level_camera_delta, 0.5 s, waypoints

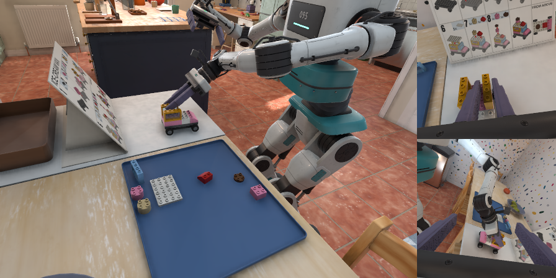R 8 200 1038, 17 31 -94, -87 -40 -29, 128. L -129 409 795, -74 61 -27, -34 1 94, 24. Camera 1233, 3 57 82, 100 -5 0

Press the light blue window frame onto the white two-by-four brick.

R500500500 L499454493500500500500
